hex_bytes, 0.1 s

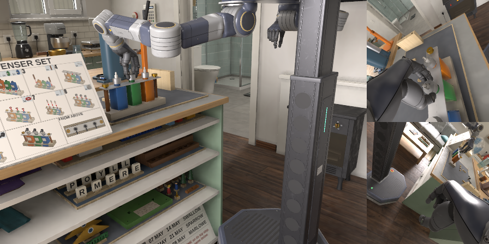R 506 153 1719, 0 100 0, -67 0 -74, 18, tips 15 24 124, 15 70 126, 7 43 74, -10 40 66, -21 39 59. L -217 209 1245, 0 100 0, -38 0 -93, 26, tips 14 -26 124, 24 -66 125, 6 -67 125, -10 -43 56, -22 -42 51. Base. Camera 1247, -1 32 95, 100 3 0

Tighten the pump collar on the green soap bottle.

800800800800800800CFF8008008008008008008008008008008008008008008007FC8068047F4805663B728008198017FF7E48018007E5802800800800800800800800800800
